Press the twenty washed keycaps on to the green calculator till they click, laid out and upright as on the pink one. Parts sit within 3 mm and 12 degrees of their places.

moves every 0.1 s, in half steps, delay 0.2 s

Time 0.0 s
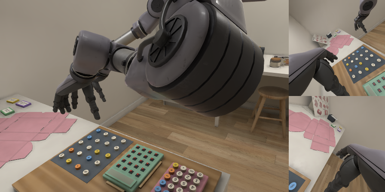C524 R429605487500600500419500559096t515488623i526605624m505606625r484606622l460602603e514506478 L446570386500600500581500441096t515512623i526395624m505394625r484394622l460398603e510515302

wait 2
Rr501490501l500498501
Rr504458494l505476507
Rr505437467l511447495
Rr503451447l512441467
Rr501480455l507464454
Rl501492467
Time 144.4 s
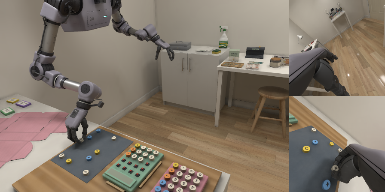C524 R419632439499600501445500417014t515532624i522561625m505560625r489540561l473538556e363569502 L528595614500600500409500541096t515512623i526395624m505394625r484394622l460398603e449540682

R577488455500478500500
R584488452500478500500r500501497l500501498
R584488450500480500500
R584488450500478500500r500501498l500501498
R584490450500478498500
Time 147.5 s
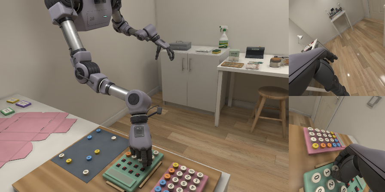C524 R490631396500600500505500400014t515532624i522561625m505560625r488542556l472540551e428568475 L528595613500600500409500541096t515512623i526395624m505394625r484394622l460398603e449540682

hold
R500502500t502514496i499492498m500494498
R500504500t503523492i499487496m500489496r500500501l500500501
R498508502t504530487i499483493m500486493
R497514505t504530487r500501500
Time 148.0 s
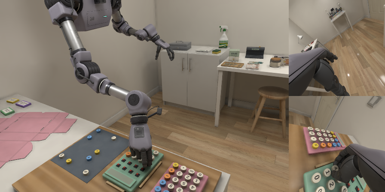C524 R490632396500600500505500400013t515533624i522561625m505560625r488542556l472540551e428568475 L528595613500600500409500541096t515512623i526395624m505394625r484394622l460398603e449540682

R493520509t504530487m500486494l500500499
R491524511t504531487i499484494
R491524511r500500499
hold
hold
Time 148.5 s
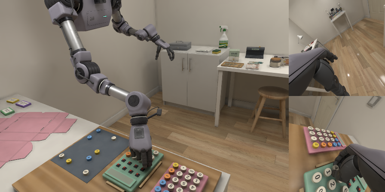C524 R490633396501600499505499400012t515533624i522560625m505560625r488543556l472540551e428568475 L529595613500600500409500541096t515512623i526395624m505394625r484394622l460398603e449540682

R495516507t502516495i499491497m500493497
R497508505t500499500i500499500m500499500
R498502502i500501500m500501500r500500501
R500496500
R500480500t500500499i500501500m500501500
R496464501500502500500t500499500
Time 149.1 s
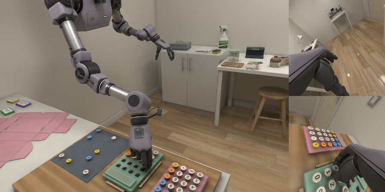C524 R490632396500600500505500400016t515531624i522563625m505562625r488543556l472540551e428568475 L528595613500600500409500541096t515512623i526395624m505394625r484394622l460398603e449540682

R478468505500506500500t500495500i500504500m500504500
R455484512500510500500t500494501i500505500m500506500r500498504l500499504
R432494519500512500500r500499505
R418496523500514500500r500499505l500499505
R412500524500514500500r500499505l500499504
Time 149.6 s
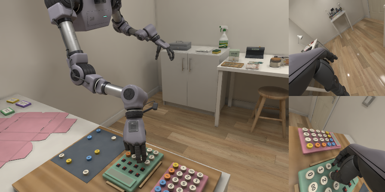C524 R479626399500600500497500400027t515526624i522568625m505568625r488542561l473539554e418571476 L528595613500600500409500541096t515512623i526395624m505394625r484394622l460398603e449540682

R413504526502514500500l500499504
R413508526502514502500r500499503
R414508524500514502500
R412506524500512500500l500500501
R412504524500512500500
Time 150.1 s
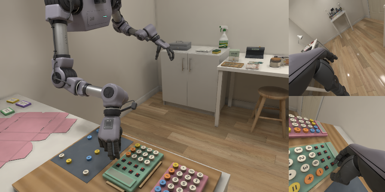C524 R455627407500600500484500401028t515525624i522568625m505568625r489540566l473538559e394573479 L528595613500600500409500541096t515512623i526395624m505394625r484394622l460398603e449540682

R410514524500514500500
R415526526502514500500
R428526522502514502500
R444520516500512502500
R473520508500506500500
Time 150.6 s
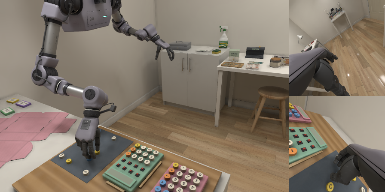C524 R433632413500600500472500404028t515525624i522568625m505568625r489540566l473538560e373569481 L528595613500600500409500541096t515512623i526395624m505394625r484394622l460398603e449540682

R490524503500502500500
R500520500
R500512500
hold
hold
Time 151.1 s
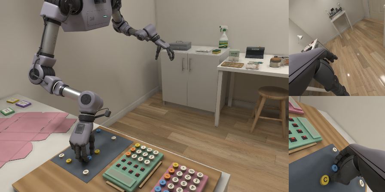C524 R431636414500600500470500405028t515525624i522568625m505568625r489540566l473538560e372569483 L528595613500600500409500541096t515512623i526395624m505394625r484394622l460398603e449540682

hold
R502502500t500504500i500496500m500497500
R502506500t500506500i500495500m500495500
Ri500495500
Rt500505500i500495500m500495500
Rt500505500i500495500m500495500
Rt500502500i500499500m500500499
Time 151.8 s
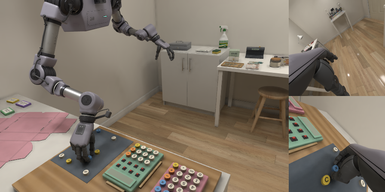C524 R431637414500600500470500405019t515529625i522563625m505563625r489540566l473538560e373569483 L528595613500600500409500541096t515512623i526395624m505394625r484394622l460398603e449540682

R498500500t501506498i500498499m500499499l500500499
R498496500t501511496i500497498m500497498r500500497l500500497
R500484500500490500500t501512496i500495498m500495498
R504472497500480500500t501506498i500496499m500497499r500500497l500500498
R519470493500478500500r500500497l500500498
